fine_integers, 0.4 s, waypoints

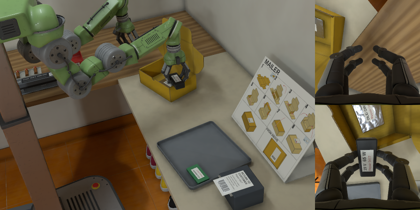R 592 -91 116, -1 -1 -100, 99 -12 -1, 38, tips 19 -28 146, 18 27 146, -18 27 146, -18 -27 146. L 512 268 152, 9 2 -100, -55 84 -3, 24, tips 19 20 147, 18 -20 146, -18 -19 146, -18 20 146. Base. Camera -62 -1528 1134, 29 75 -59, 90 -42 -10
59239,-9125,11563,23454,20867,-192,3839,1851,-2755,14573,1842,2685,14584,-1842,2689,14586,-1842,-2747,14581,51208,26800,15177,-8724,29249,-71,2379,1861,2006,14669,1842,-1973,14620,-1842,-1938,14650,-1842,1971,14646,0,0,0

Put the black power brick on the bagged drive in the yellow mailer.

60838,3255,11691,19520,24578,-74,2385,1851,-1289,14125,1842,536,13908,-1842,511,13856,-1842,-584,13909,51226,26916,15132,-8723,29251,-80,2401,1839,2067,14620,1842,-2052,14626,-1842,-1972,14660,-1842,2004,14655,14,-2,-1
